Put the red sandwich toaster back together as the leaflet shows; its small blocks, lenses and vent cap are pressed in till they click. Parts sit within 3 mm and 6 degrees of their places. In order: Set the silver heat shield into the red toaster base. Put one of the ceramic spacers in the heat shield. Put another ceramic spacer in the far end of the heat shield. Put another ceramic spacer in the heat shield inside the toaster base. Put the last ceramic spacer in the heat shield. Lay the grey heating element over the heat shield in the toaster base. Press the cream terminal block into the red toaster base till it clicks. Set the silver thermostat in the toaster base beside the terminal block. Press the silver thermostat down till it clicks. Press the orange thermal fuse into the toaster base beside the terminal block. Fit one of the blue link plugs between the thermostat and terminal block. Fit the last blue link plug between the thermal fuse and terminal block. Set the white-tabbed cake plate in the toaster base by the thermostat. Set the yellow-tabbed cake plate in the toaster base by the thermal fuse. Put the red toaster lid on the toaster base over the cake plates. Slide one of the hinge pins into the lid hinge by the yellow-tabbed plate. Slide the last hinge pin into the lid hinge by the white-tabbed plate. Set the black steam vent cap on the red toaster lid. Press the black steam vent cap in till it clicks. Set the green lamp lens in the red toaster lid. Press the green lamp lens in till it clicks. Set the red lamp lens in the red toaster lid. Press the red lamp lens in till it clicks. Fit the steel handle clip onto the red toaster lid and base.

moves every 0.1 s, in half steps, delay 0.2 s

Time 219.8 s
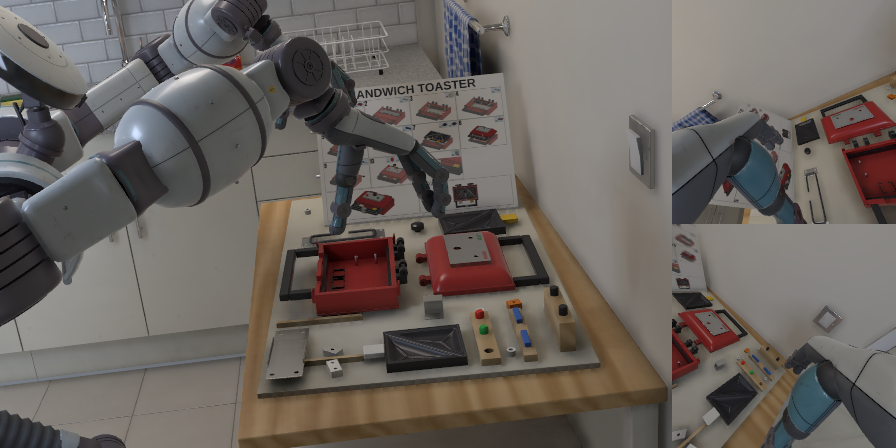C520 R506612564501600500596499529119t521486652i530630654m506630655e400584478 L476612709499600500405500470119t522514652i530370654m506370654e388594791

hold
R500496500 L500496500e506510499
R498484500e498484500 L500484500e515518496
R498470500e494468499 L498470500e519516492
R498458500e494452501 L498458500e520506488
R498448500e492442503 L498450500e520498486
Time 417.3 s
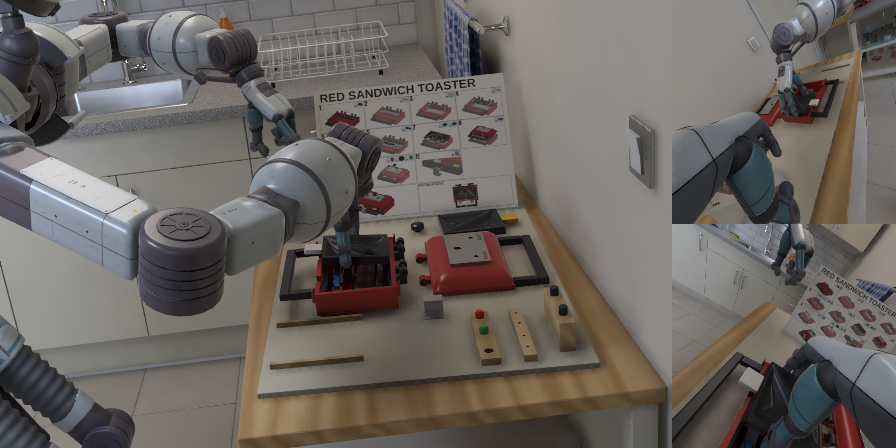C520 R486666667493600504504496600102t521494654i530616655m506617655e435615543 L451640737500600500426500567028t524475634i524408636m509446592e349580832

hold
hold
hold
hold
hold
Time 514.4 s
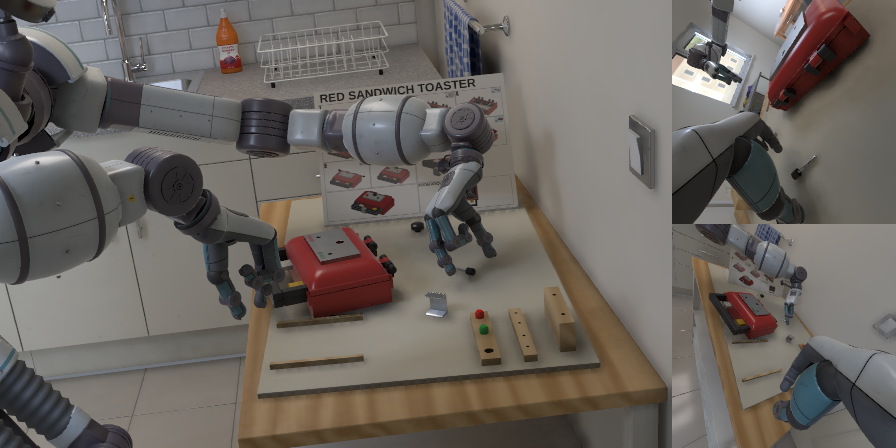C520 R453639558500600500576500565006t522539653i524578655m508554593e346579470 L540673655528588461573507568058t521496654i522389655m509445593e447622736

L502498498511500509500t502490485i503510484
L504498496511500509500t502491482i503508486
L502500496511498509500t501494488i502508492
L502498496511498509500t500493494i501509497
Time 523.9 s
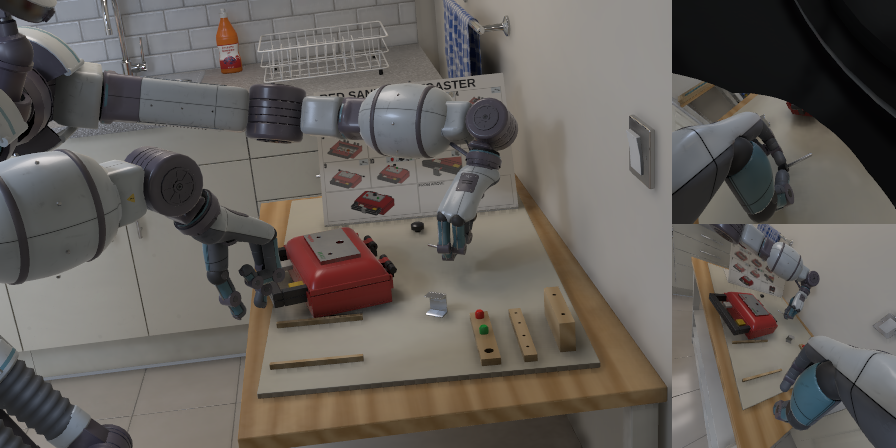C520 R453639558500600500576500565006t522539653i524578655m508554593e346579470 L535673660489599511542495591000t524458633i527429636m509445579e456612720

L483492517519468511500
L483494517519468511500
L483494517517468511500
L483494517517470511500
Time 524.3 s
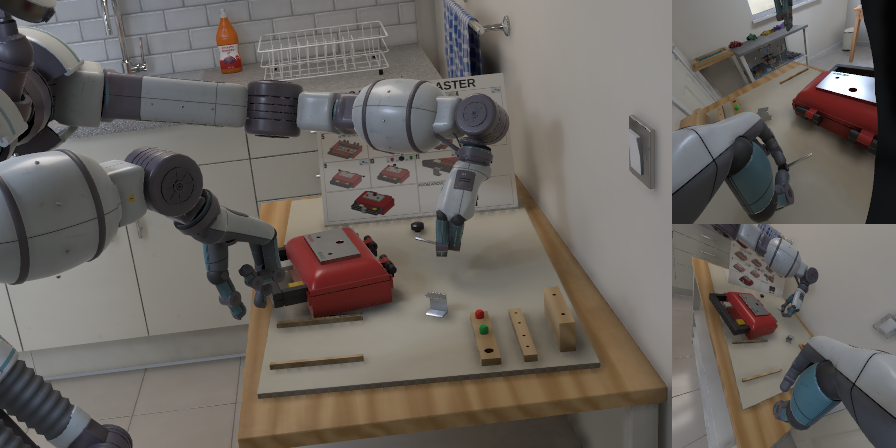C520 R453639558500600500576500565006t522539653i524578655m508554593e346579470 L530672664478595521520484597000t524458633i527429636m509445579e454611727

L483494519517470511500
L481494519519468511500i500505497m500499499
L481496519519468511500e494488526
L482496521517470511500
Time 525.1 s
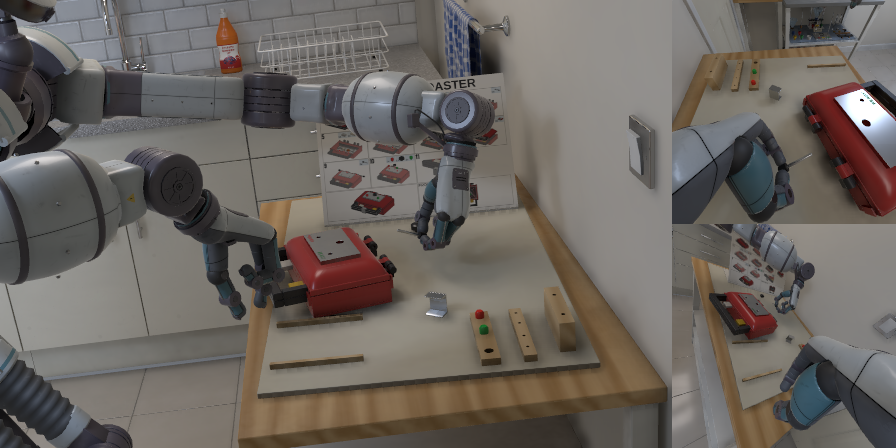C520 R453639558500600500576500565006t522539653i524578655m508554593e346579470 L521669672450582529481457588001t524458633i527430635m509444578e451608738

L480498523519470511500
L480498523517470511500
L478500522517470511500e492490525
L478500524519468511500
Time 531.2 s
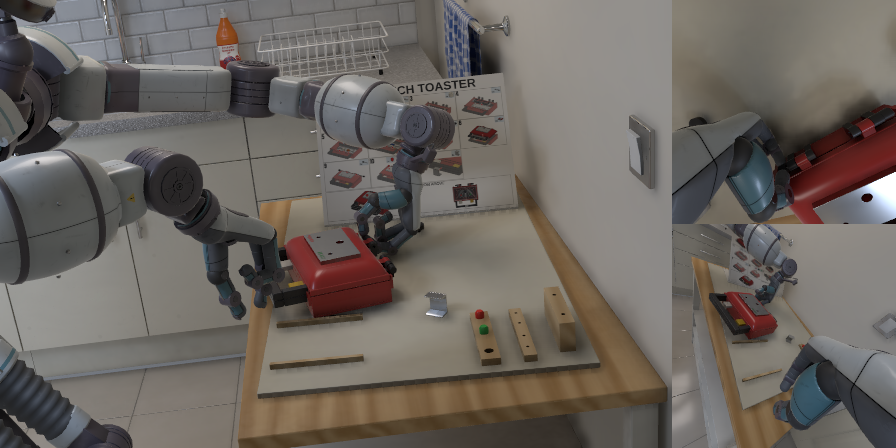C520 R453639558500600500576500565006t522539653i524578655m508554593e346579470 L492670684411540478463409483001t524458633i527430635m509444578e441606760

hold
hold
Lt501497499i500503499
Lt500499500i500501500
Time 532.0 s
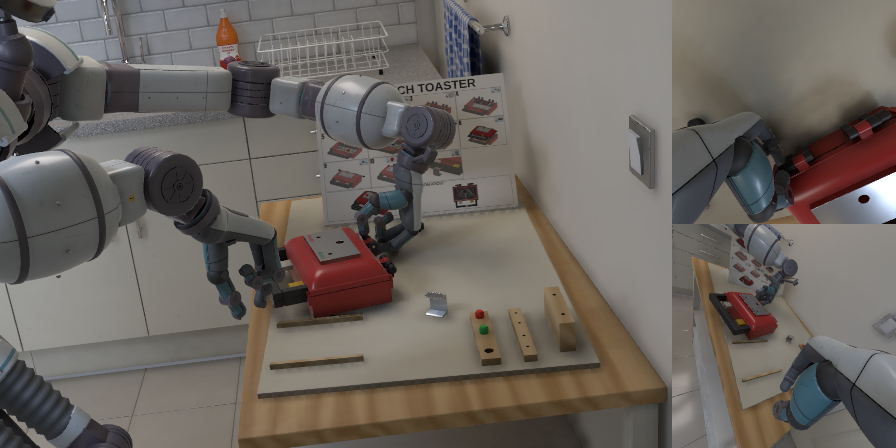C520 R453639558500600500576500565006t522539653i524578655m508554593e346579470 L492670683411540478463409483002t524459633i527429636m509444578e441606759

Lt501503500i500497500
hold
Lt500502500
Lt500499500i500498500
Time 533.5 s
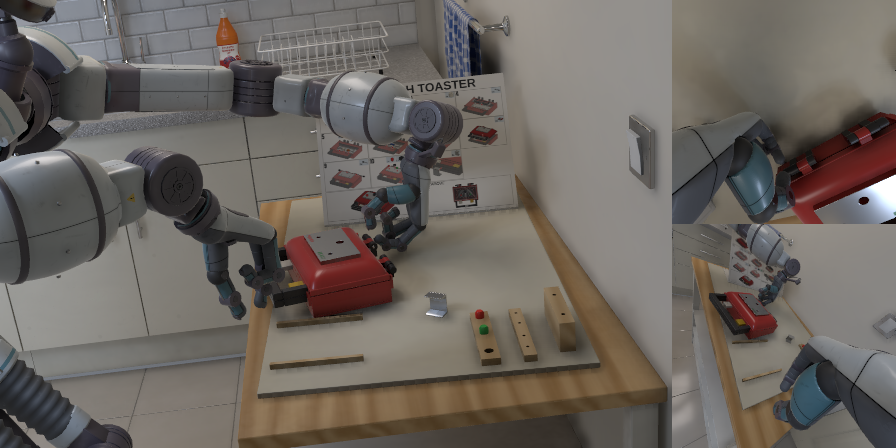C520 R453639558500600500576500565006t522539653i524578655m508554593e346579470 L497668684411540478464408483006t524461633i526424635m509445582e443605757

L519468510m500501506e508476495
L514480507
L504494502
hold
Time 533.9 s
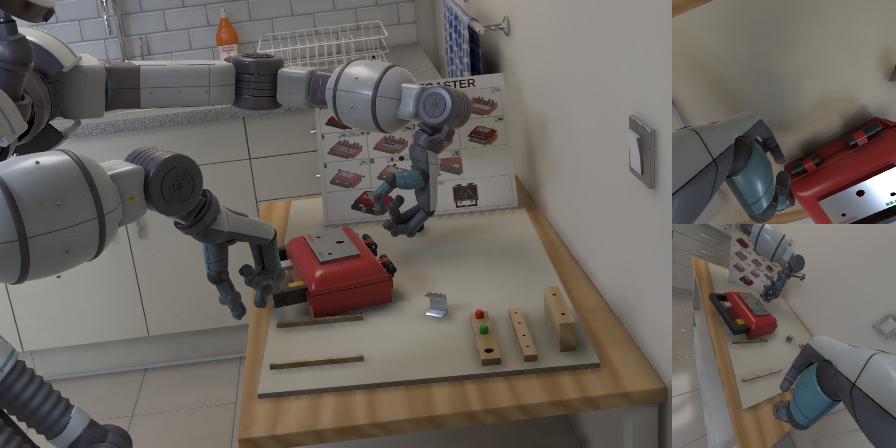C520 R453639558500600500576500565006t522539653i524578655m508554593e346579470 L502661686411540478463409483005t524460633i526424635m509445591e445601755

hold
hold
Lt500501502i500498503
Lt500508509i497488512
Lt500526519i495468519
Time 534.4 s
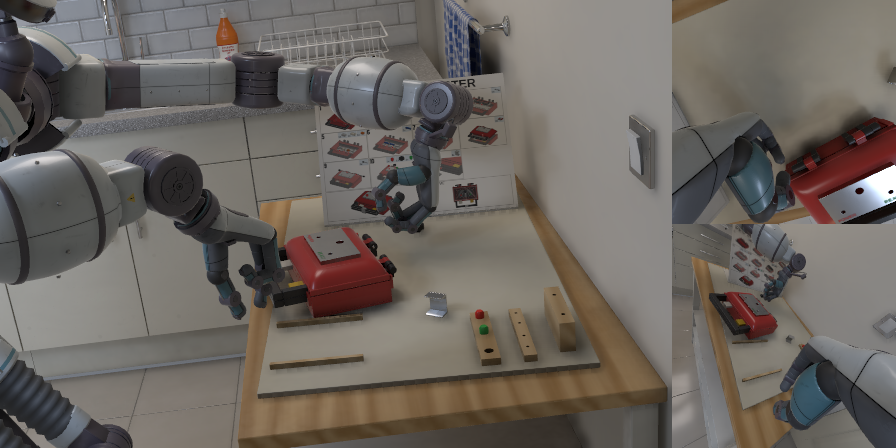C520 R453639558500600500576500565006t522539653i524578655m508554593e346579470 L502660686411540478463409483005t524460633i526424635m509446592e445601755

Lt501540518i496456514
Lt498541509i498463504
Lt498528501
Lt497514498i500493498
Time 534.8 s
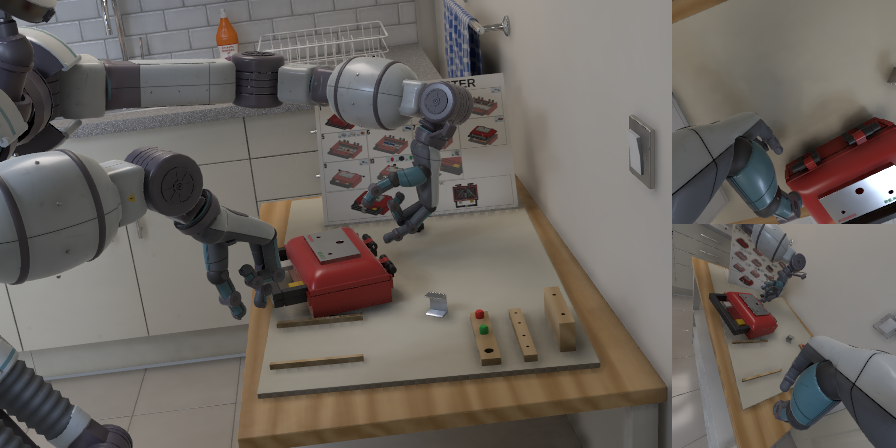C520 R453639558500600500576500565006t522539653i524578655m508554593e346579470 L502660686411540478463409483057t525492654i521383655m509446592e445601755

Lt498506498i500497499
hold
hold
Lt500501500
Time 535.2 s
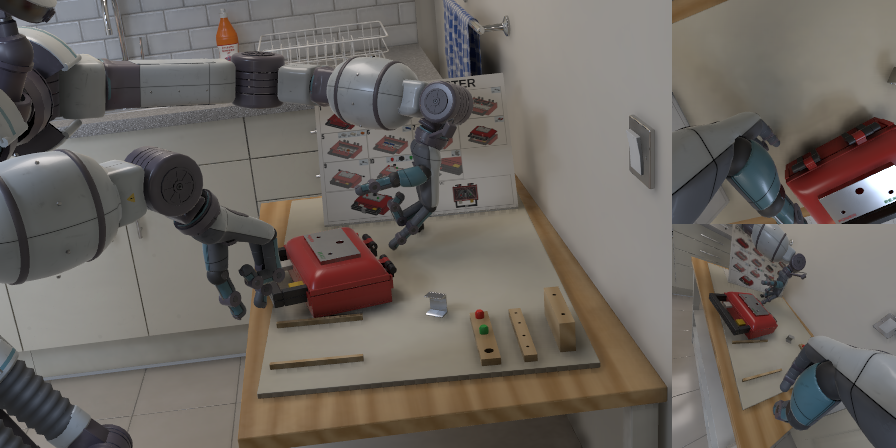C520 R453639558500600500576500565006t522539653i524578655m508554593e346579470 L502660686411540478463409483084t522512652i521371653m509446592e445601755

hold
hold
hold
hold
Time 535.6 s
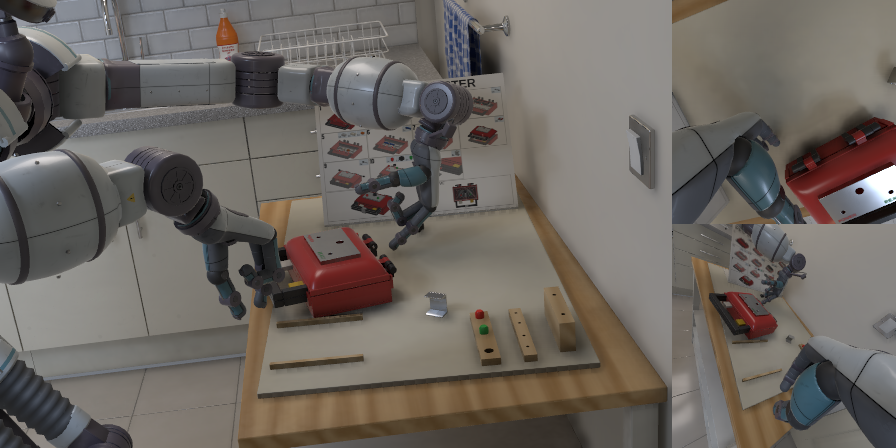C520 R453639558500600500576500565006t522539653i524578655m508554593e346579470 L502660686411540478463409483086t521514652i521371653m509446592e445601755

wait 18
L502486504500500498500t500493501i500510502
L505474508502498494500t500489501i500513502
L509480515505496484500t500487501i500515502
L509496519510494477500t500489500i500512500
L512504525512492473500t500489500i500511500
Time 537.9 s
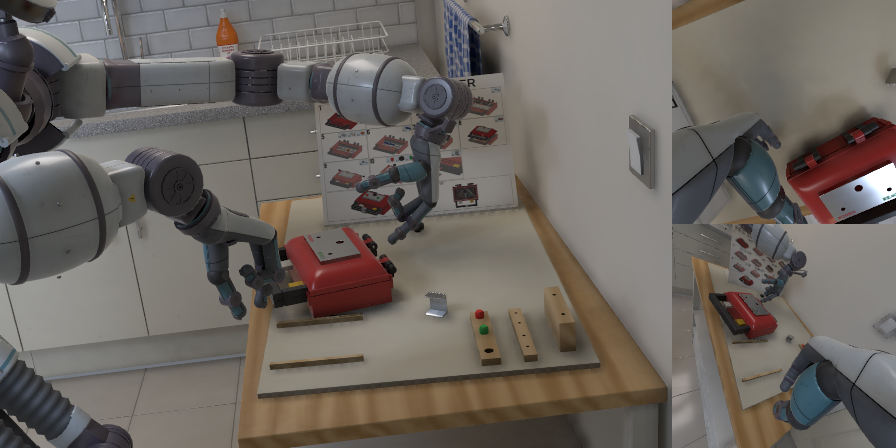C520 R453639558500600500576500565006t522539653i524578655m508554593e346579470 L503657687412542478462409482074t522507653i521379654m509446592e445599756

L514508527514490469500t500489500i500511500
L516512531515490467500t500489500i500510500
L516512531515490467500t500489500i500511500
L514514529514490469500t500489500i501511500e475484536
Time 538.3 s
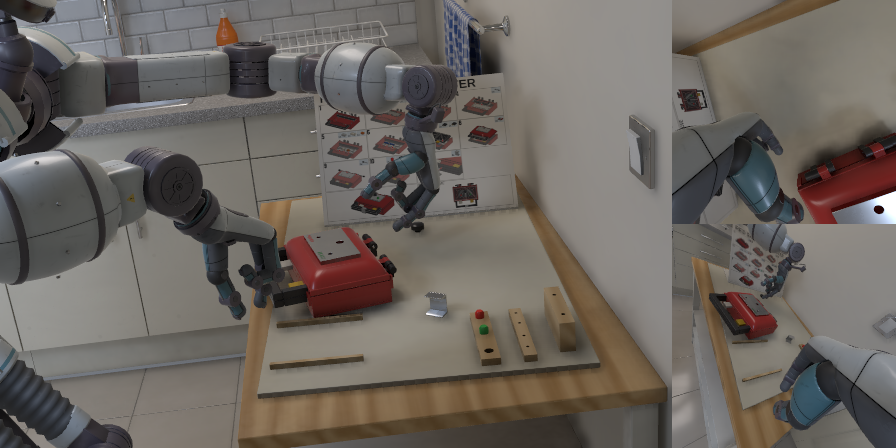C520 R453639558500600500576500565006t522539653i524578655m508554593e346579470 L506659692423560478446421472053t522493653i521394655m509446592e440596764

L514514529514492469500t500490500i501511500
L514512529515492467500t500490500i501505500
L514512529515490467500t500491500i500505500
L514514529515490467500t500499500i500504500
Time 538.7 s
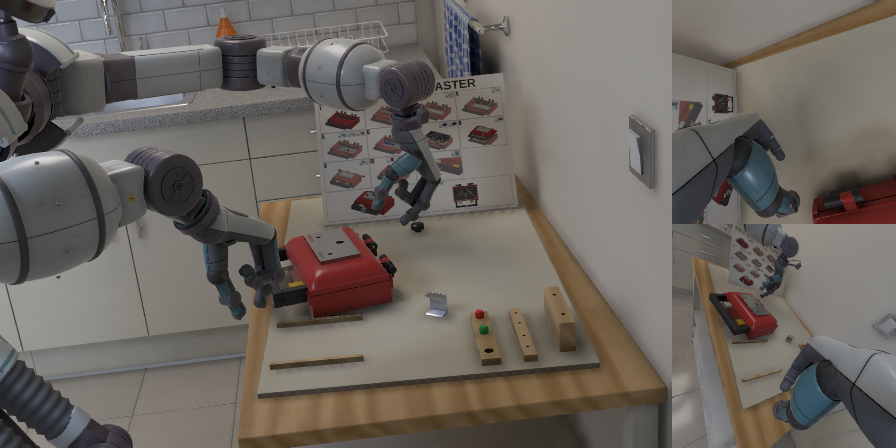C520 R453639558500600500576500565006t522539653i524578655m508554593e346579470 L510662699441578481432439460033t522480653i522408655m509446592e435593771

L512514527515490467500i500501500
L512514527514492469500t500499500i500501500
L514516529514492469500t500498500i500502500
L514516529515490467500t500494499i500506499m500500498e481500519
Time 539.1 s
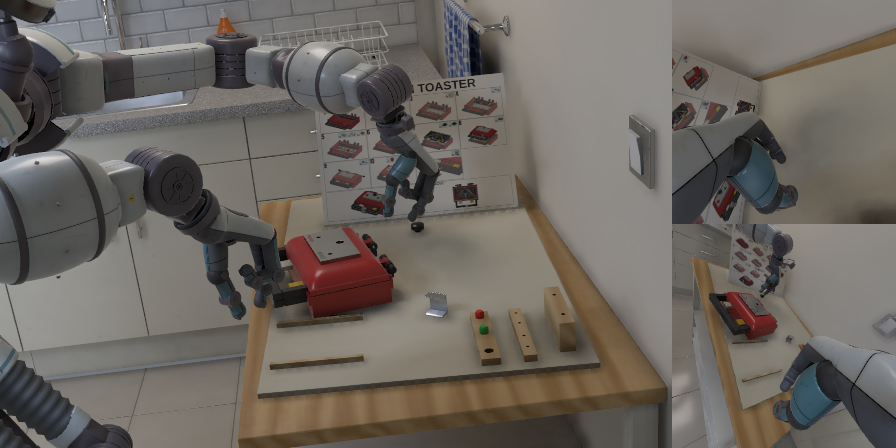C520 R453639558500600500576500565006t522539653i524578655m508554593e346579470 L514666705463592487423462449025t522475653i522413655m509446592e429593778

L512518527515490467500t500498500i499500500m500500501
L512516525514492469500i500498500m500500501
L510518523512492473500
L509512519510494477500
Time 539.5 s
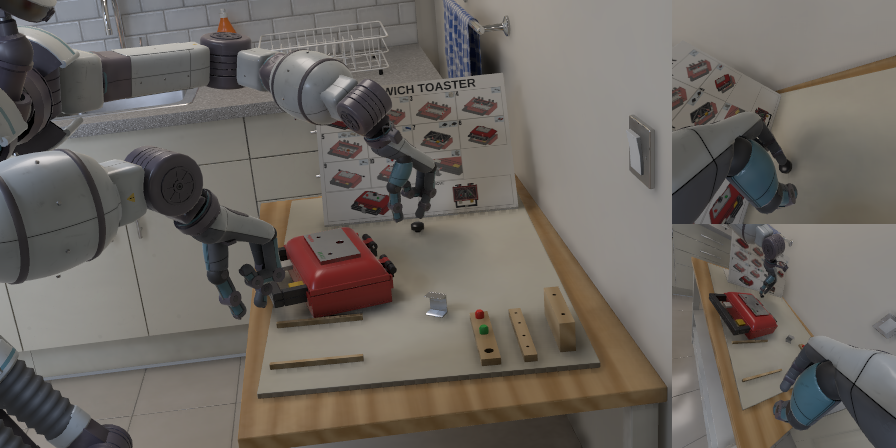C520 R453639558500600500576500565006t522539653i524578655m508554593e346578470 L518669712487599496420487441020t522471653i523416654m509446592e425593782

L507508515507496485500
L503506508505498492500
hold
hold
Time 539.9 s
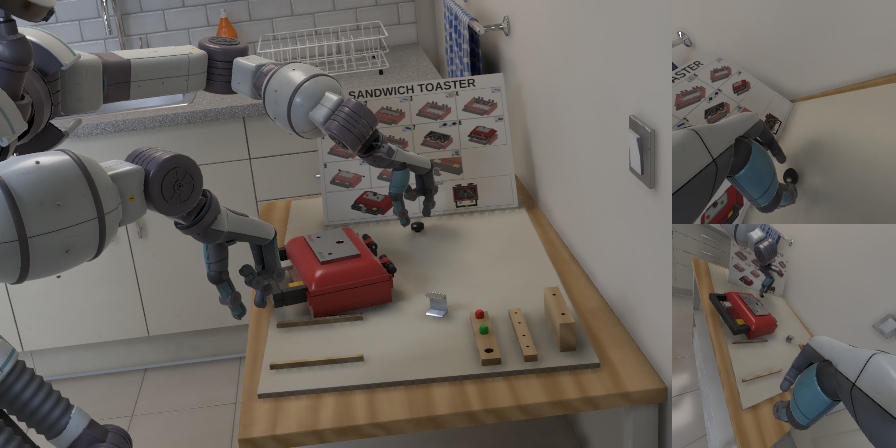C520 R453639558500600500576500565006t522539653i524578655m508554593e346579470 L521672716503600503422505437022t522472653i523413655m509446593e423596783

hold
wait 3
L500504500
L498508500500498500500
L498512500
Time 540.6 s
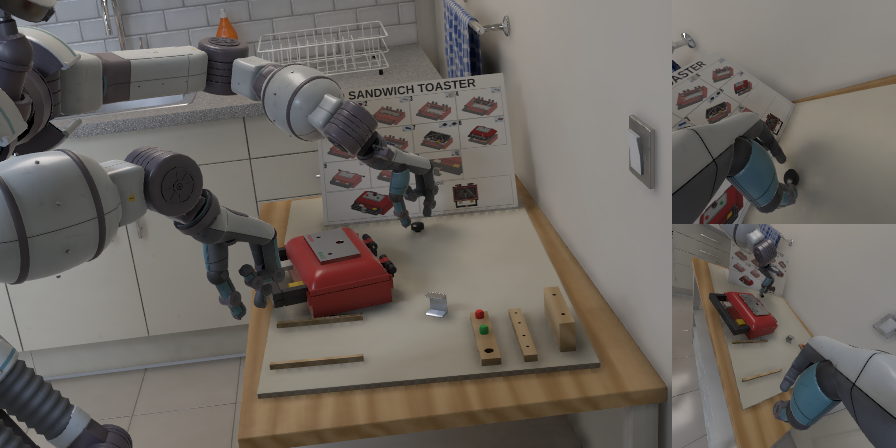C520 R453639558500600500576500565006t522539653i524578655m508554593e346579470 L521672717504600504423506437022t522472653i523413655m509446593e423596783

L498512498
L500512498
L500512500
L500512500e502496500
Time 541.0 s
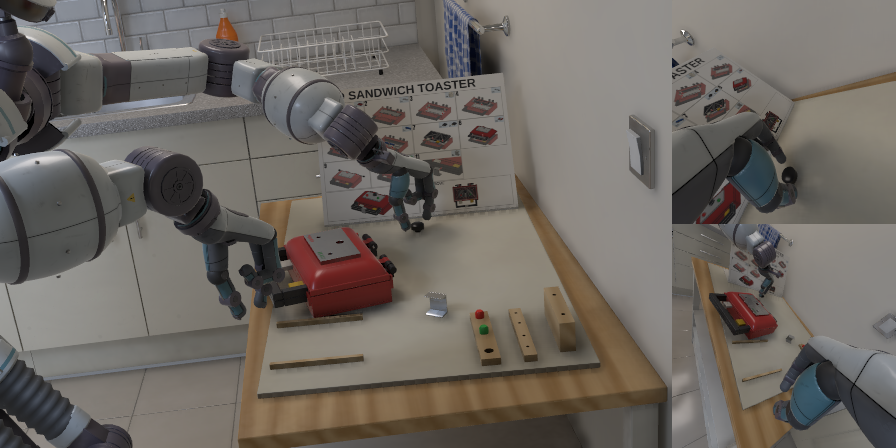C520 R453639558500600500576500565006t522539653i524578655m508554593e346579470 L520674716504600504423506436022t522472653i523413655m509446593e423598783

L500510500e502496500
L500506500
R500500500 L500500500
hold
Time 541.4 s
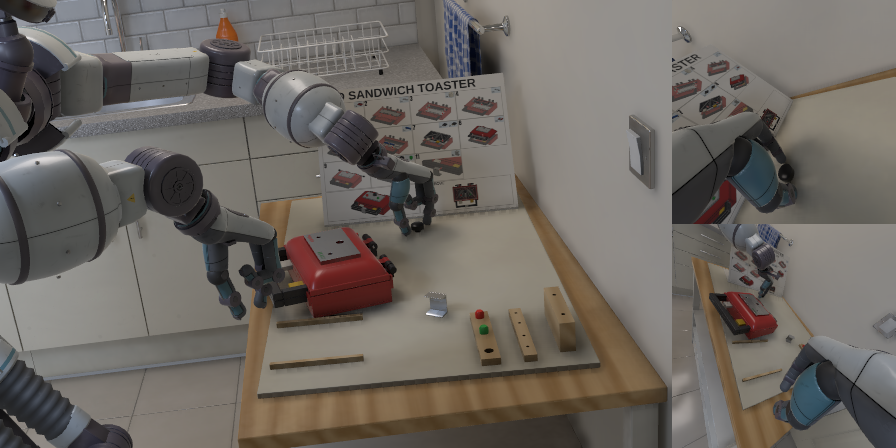C520 R453639558500600500576500565006t522539653i524578655m508554593e346579470 L520677716504600504423506436022t521472653i523413655m509446593e423598783

hold
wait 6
L500502500498500502500t500496500i500503500
L502502500496500504500t500495500i500504500
Lt500495500i500505500
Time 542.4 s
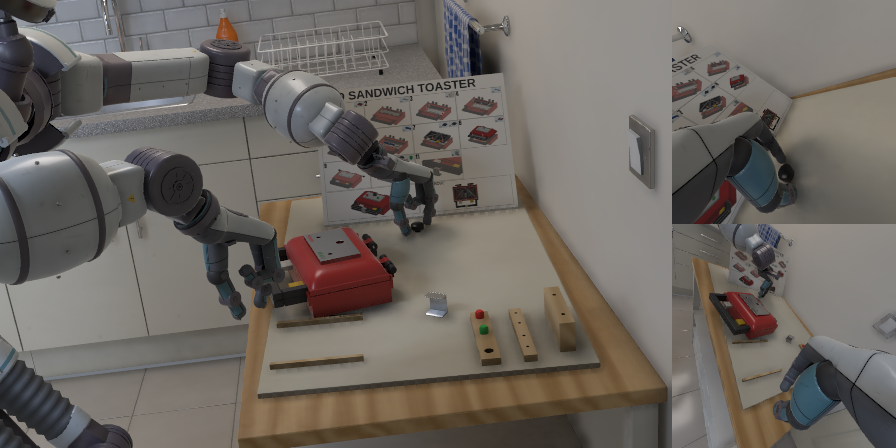C520 R453639558500600500576500565006t522539653i524578655m508554593e346579470 L520677716504600504423506436022t521471653i523413655m509446593e424598783

Lt500495500i500505500
L500500500t500496500i501505500
Lt500496500i501505500
Lt500499500i500502500
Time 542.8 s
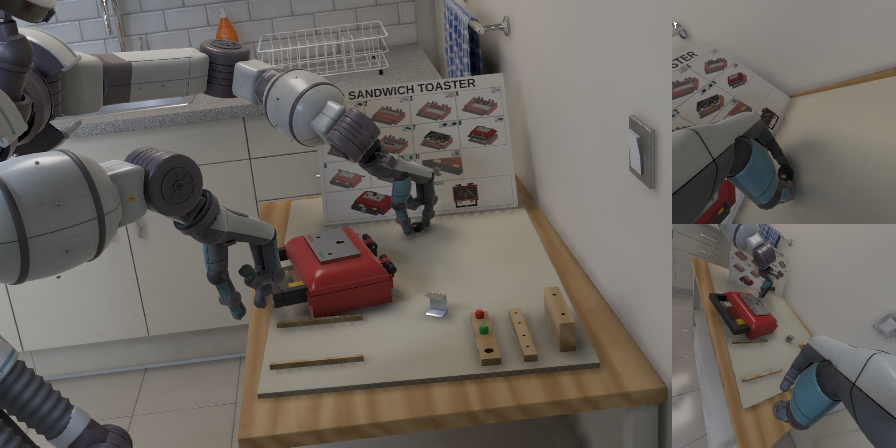C520 R453639558500600500576500565006t522539653i524578655m508554593e346579470 L521677716503600502423503436013t522466653i523418655m509446593e423598783

Lt500495499i500504499m500500499
Lt501490497i501509497m500501496
Lt501486496i502513496
Lm500500496
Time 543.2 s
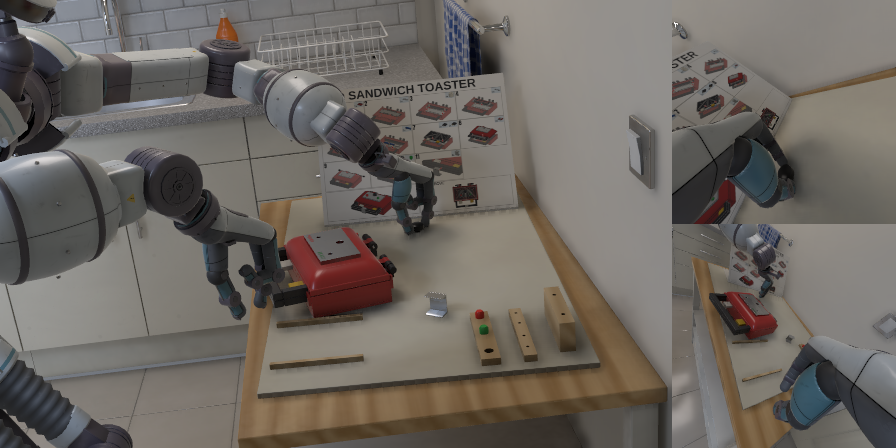C520 R453639558500600500576500565006t522539653i524578655m508554593e346579470 L521677716503600502423504436011t522464653i523421655m509446592e423598783

Lt501486497i502513497m500500496
L500498500m500500496
L500488500m500500496
L500474500
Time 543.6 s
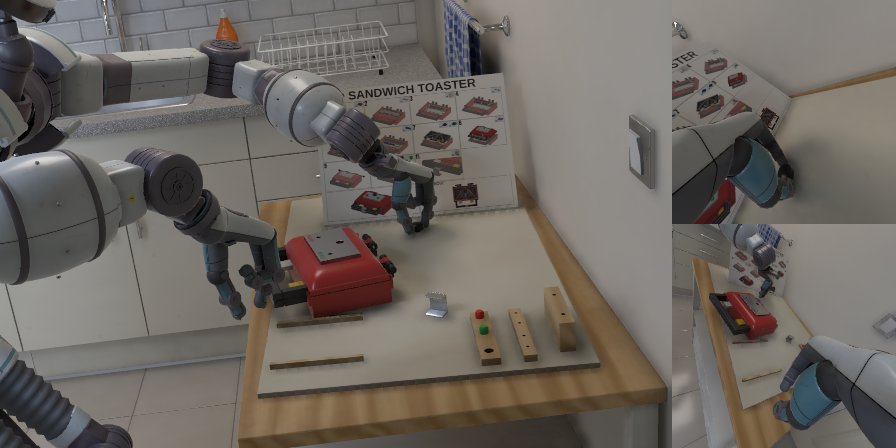C520 R453639558500600500576500565006t522539653i524578655m508554593e346579470 L521677716503600502423504436009t521463653i523421655m509446587e423598783

L500468500i502514496m500500496
L498470498
L491474487500504500500m500500496
L482474473500510500500
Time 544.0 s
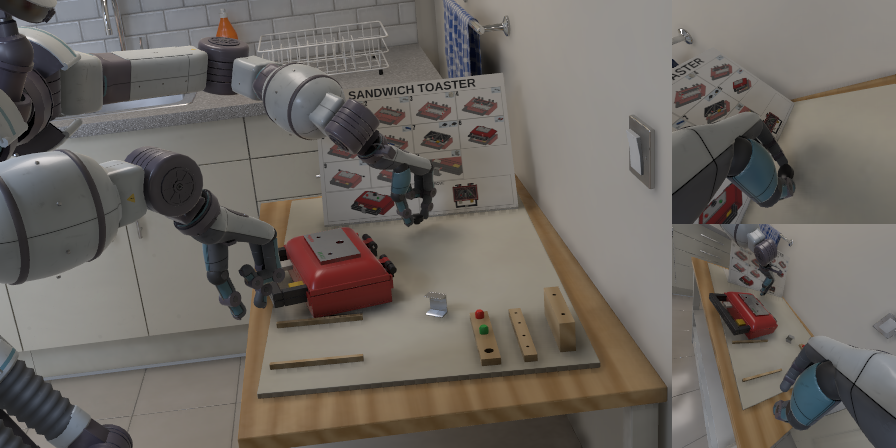C520 R453639558500600500576500565006t522539653i524578655m508554593e346579470 L521671716503600502423504436009t521463653i523421655m509446582e423596783

L468472451500518500500m500499498e502484500
L457470433500524500500e504482498
L448468420500526502500e506486496
L444470414500528502500e511492491
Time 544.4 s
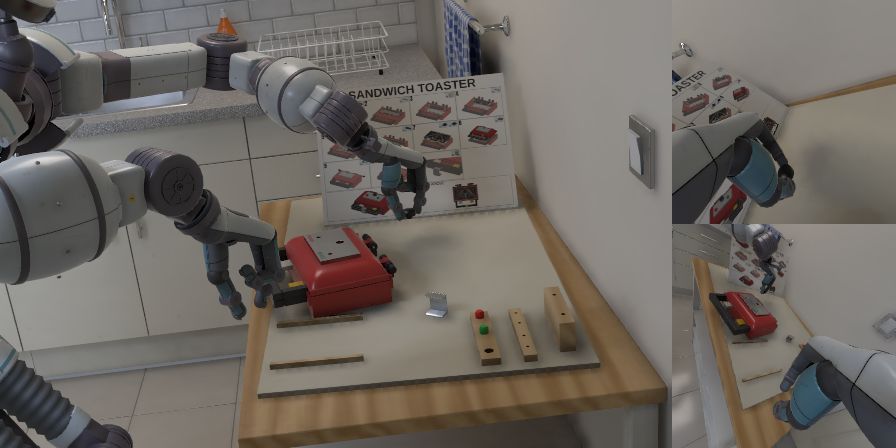C520 R453639558500600500576500565006t522539653i524578655m508554593e346579470 L516665708504600502417504444009t521463653i523421655m509445579e423594784

L444468414500530500500e513488489
L444468416500530502500e515488487
L444466416500530502500e517488483
L444466414500530502500e522488480
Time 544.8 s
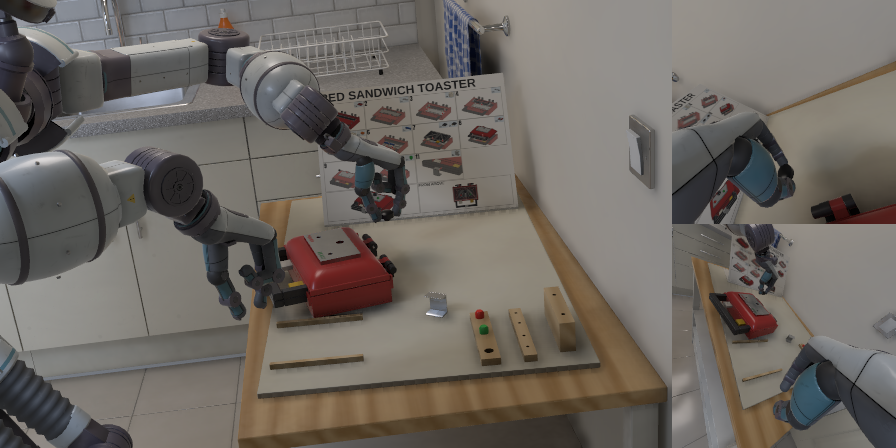C520 R453639558500600500576500565006t522539653i524578655m508554593e346579470 L504659690504600502407504463010t521463653i523421655m509445579e425591783

L444466414500528500500e526488474
L444470414500528502500e528488472
L448472418498530502500e524488474
L453482428498528502500e522492474
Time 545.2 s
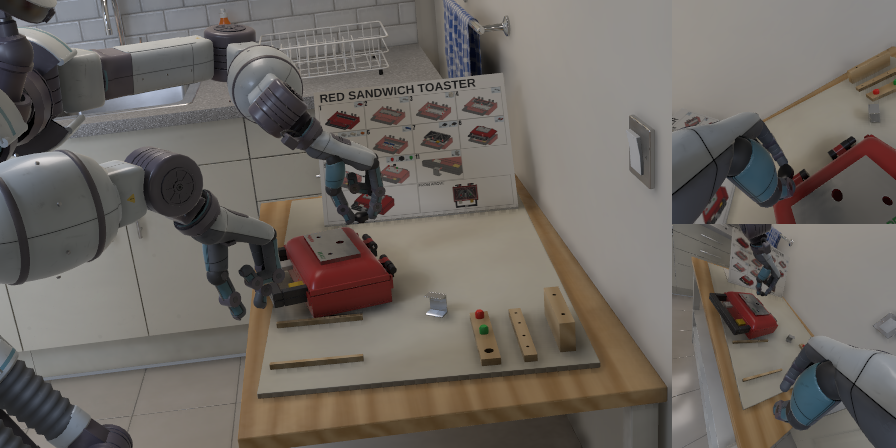C520 R453639558500600500576500565006t522539653i524578655m508554593e346579470 L492651671504600502401504483010t521463653i523421655m509445579e429589778

L469504454498516502500
L484524475500508502500
L495522492
L500508498498500500500
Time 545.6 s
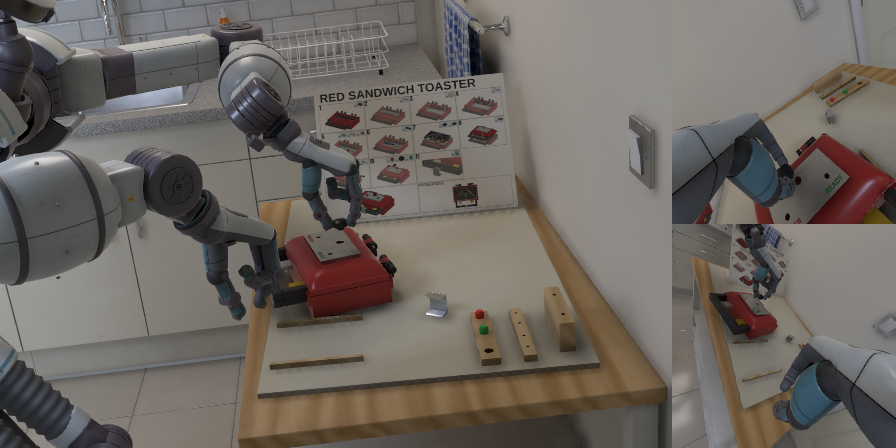C520 R453639558500600500576500565006t522539653i524578655m508554593e346579470 L483650658503600500400503499010t521463653i523421655m509445579e434587773

hold
hold
hold
hold
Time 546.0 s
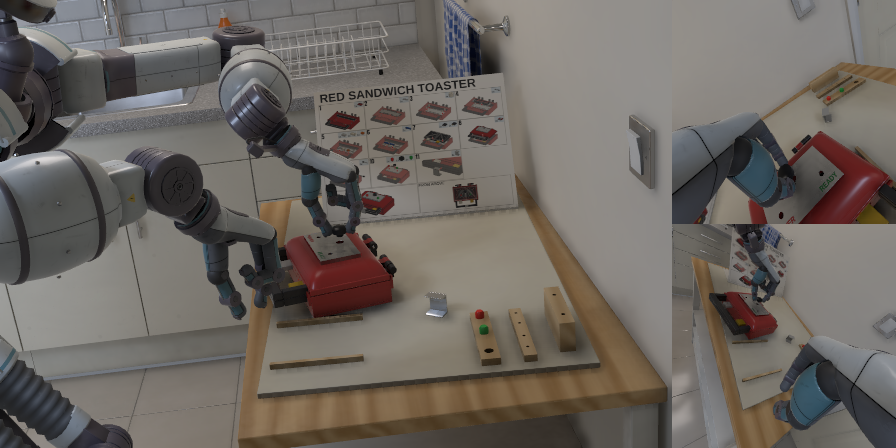C520 R453639558500600500576500565006t522539653i524578655m508554593e346579470 L483651658503600500400503500010t521463653i523421655m509445579e435589772

L498510500
L496516500498500498500
L496512500
L500504500
hold
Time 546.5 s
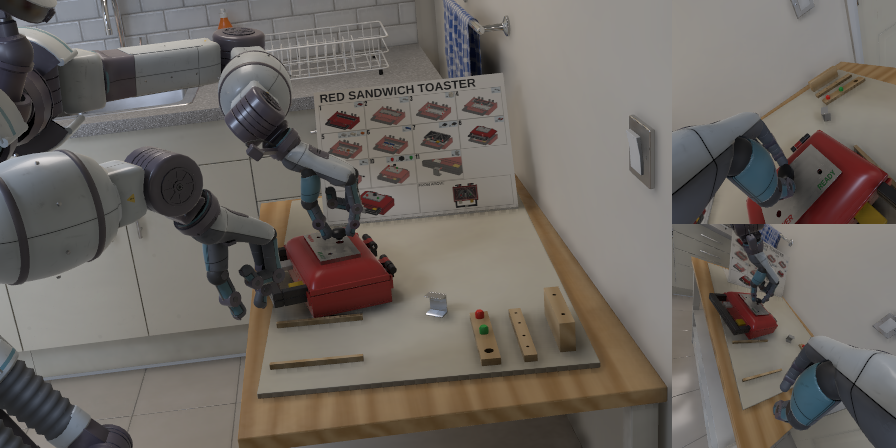C520 R453639558500600500576500565006t522539653i524578655m508554593e346579470 L482653657504600499400504500010t521463653i523421655m509445579e434591772

hold
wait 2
L502500500502500502500
L502502500
L502504500
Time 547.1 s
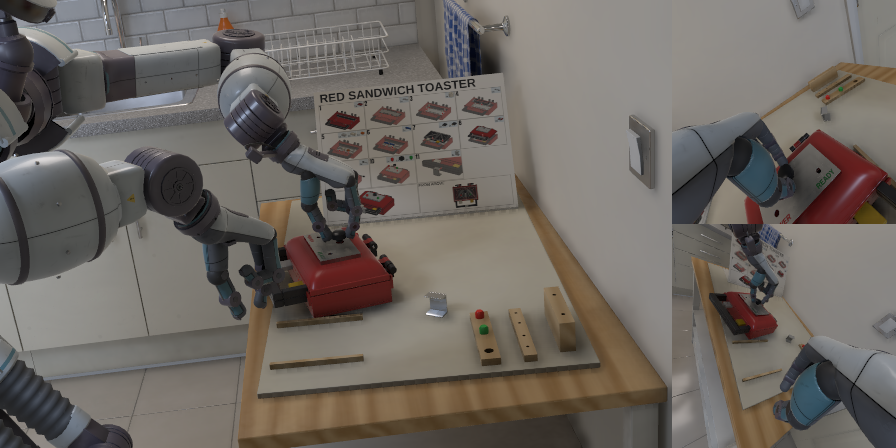C520 R453639558500600500576500565006t522539653i524578655m508554593e346579470 L483654657504600499400504500010t521463653i523421655m509445579e434591772

L500508500t502487496m500499499
L500508500
L500500500
hold
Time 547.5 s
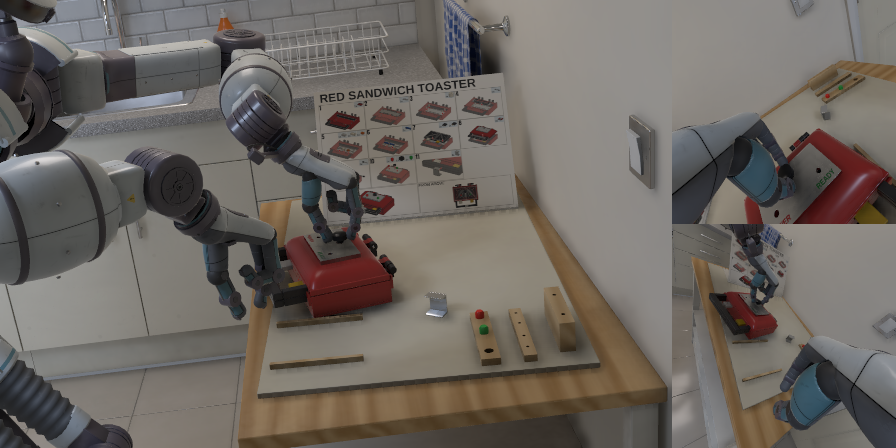C520 R453639558500600500576500565006t522539653i524578655m508554593e346579470 L483654657503600500400503500010t521463653i523421655m509445579e435591772

hold
hold
hold
hold
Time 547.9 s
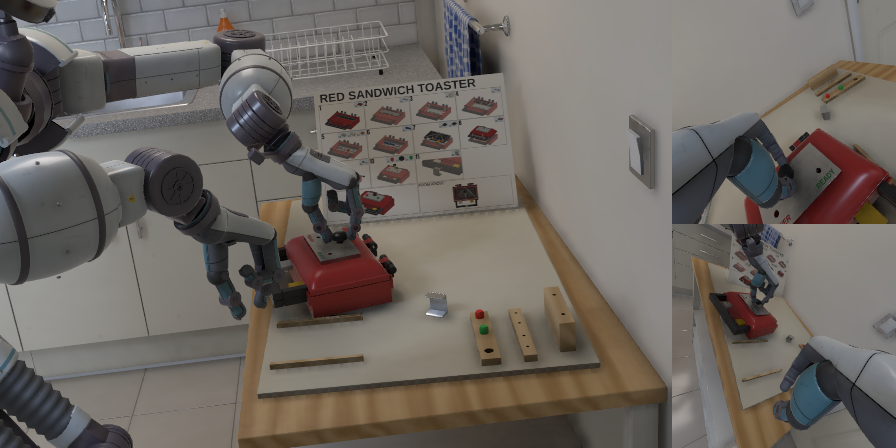C520 R453639558500600500576500565006t522539653i524578655m508554593e346579470 L483654657503600500400503500010t522463653i523421655m509444578e435591772

Lt502490498i502511497
Lt501496499i501504499
Lt500501500i500499500
hold
Lt500501500
Lt500501500i500499500
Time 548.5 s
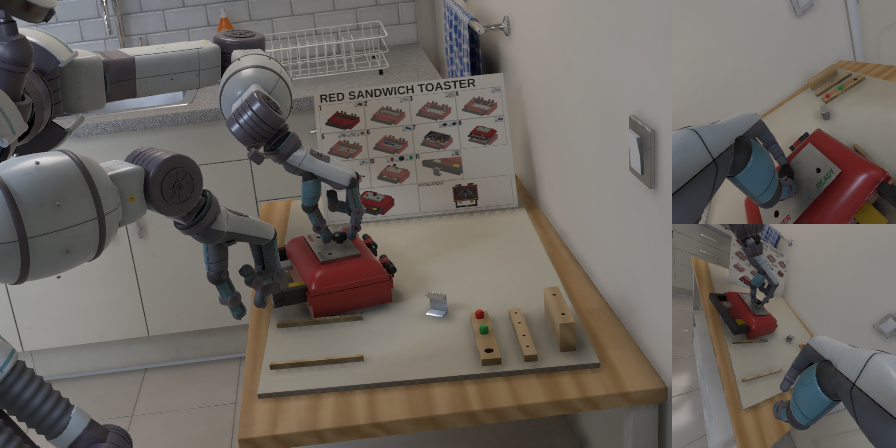C520 R453639558500600500576500565006t522539653i524578655m508554593e346579470 L483654657503600500400503500012t522464653i523420655m509444578e435591772

Lt500503500i500498500
Lt500506500i499494500m500501504
Lt500507500m500501507
Li499497500m500499508
Lt500504500m500500508
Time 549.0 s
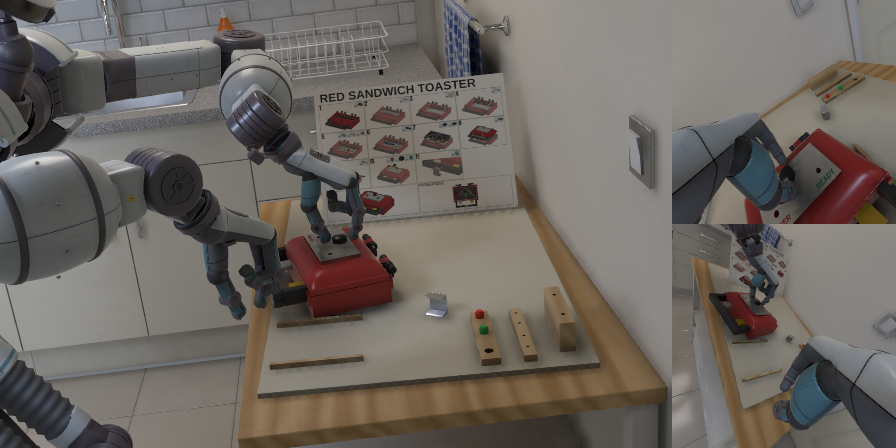C520 R453639558500600500576500565006t522539653i524578655m508554593e346579470 L483654657503600500400503500018t522469653i523415655m509445580e435591772

Lm500500503
Lt499500500m500500503
Lt500499500m500500503
hold
L498494500
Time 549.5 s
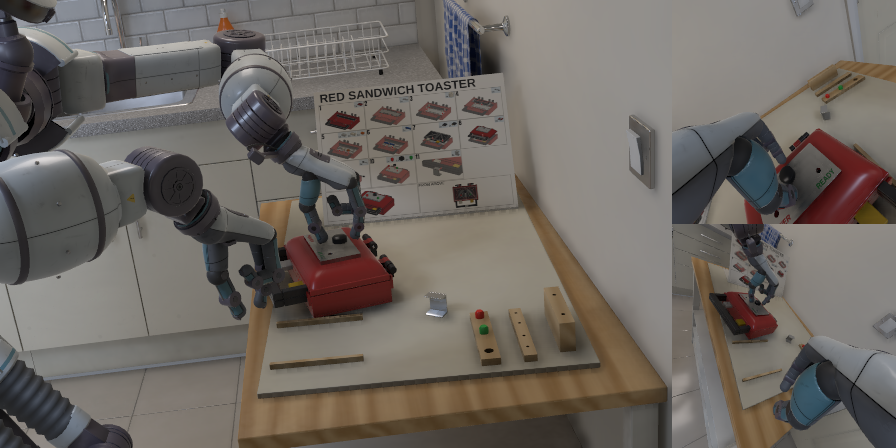C520 R453639558500600500576500565006t522539653i524578655m508554593e346579470 L483654657503600500400503500023t521473653i522413655m509445588e435591772

L498486500500500498500t500499501m500500502
L498482500500500496500t500498500
L498484500502500496500m500501501
L500490500
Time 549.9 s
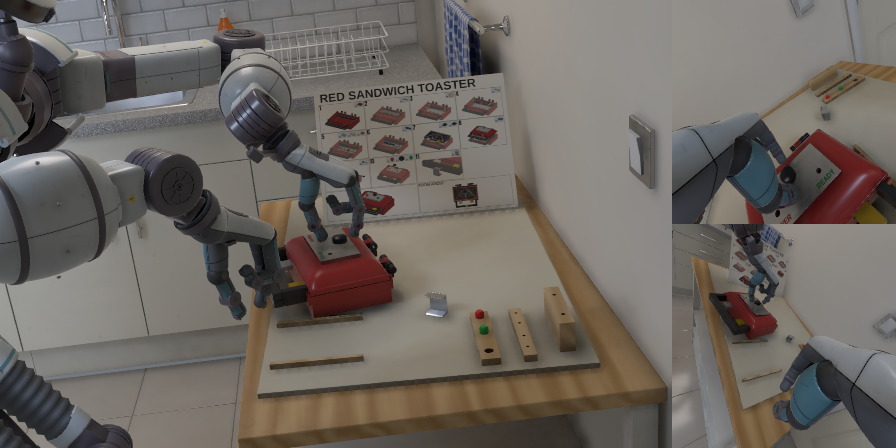C520 R453639558500600500576500565006t522539653i524578655m508554593e346579470 L483653657504600500400504500022t521472653i522414655m509445591e435591772

hold
hold
hold
Lt500498500i501505500
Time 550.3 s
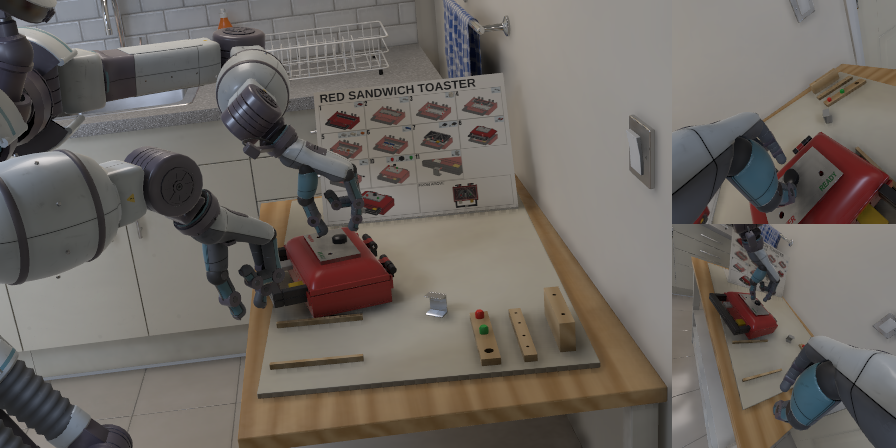C520 R453639558500600500576500565006t522539653i524578655m508554593e346579470 L483651657506600501400506500020t522470653i522414655m509446592e435590772

Lt500496500i501506500
Li501506500
Lt500496500i501506500
Lt500497500i501506500
Lt499497500i500506500
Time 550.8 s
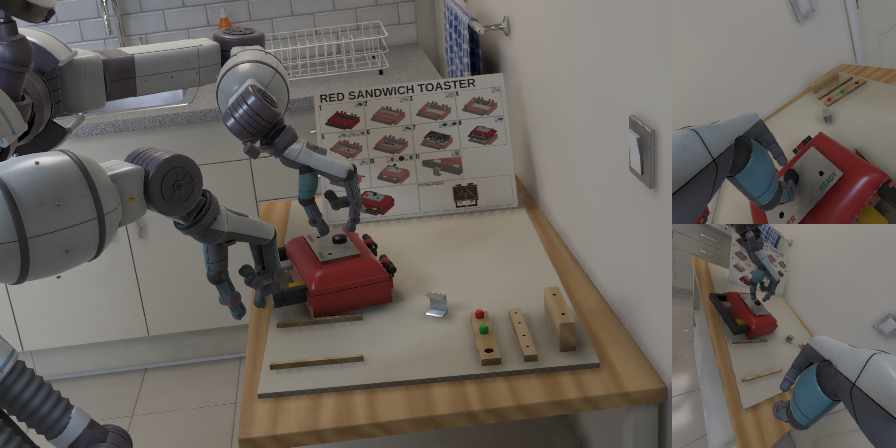C520 R453639558500600500576500565006t522539653i524578655m508554593e346579470 L483651657505600501400505500014t522467653i523419655m509446592e435590772

Lt499496500i500506500
Lt500496500i501506500
Lt500496500i501506500
Lt500496500i501506500
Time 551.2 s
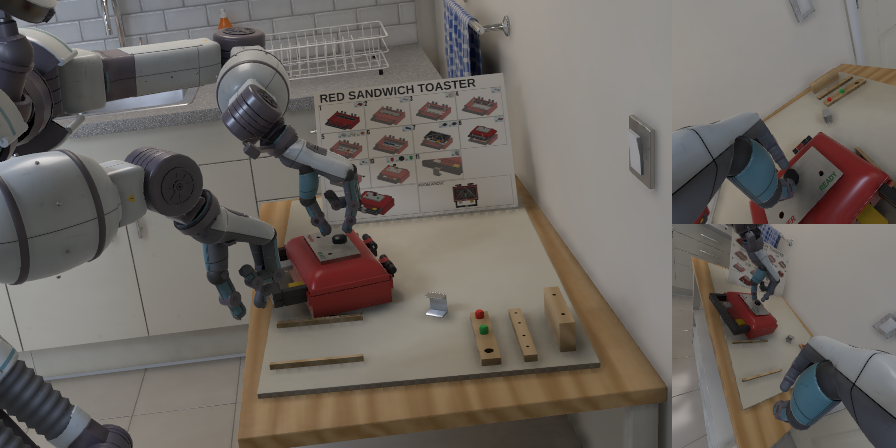C520 R453639558500600500576500565006t522539653i524578655m508554593e346579470 L483651657505600501400505500007t521463653i524426655m509446592e435590772

Lt500496500i500505500
Lt500496500
Lt500496500
Lt500496500i500501500
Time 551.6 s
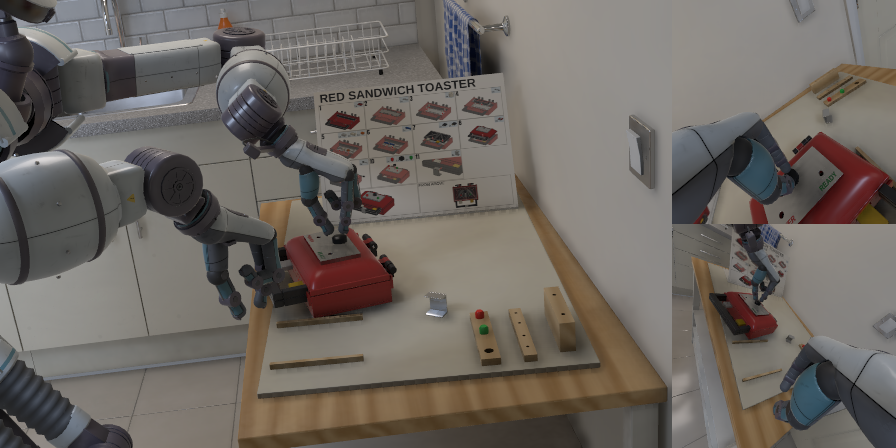C520 R453639558500600500576500565006t522539653i524578655m508554593e346579470 L483651657505600501400505500000t521458653i525433656m509446592e435590772

L500502500t500496500
L500506500t500495500
L500510500t500495500
L500512500t500499500i500502500
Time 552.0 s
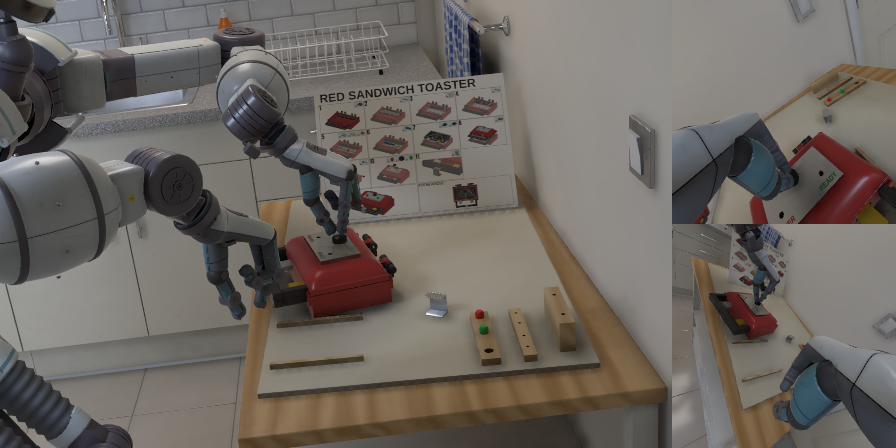C520 R453639558500600500576500565006t522539653i524578655m508554593e346579470 L483651657505600501400505500000t522454653i525435655m509446592e435590772

L500512500t501489496i502513496m500500499
L500516500t503473488i505529487m500500497
L500520500t503475490i505527488m500501496
L500526502500500500500t503481493i504522491m500500496
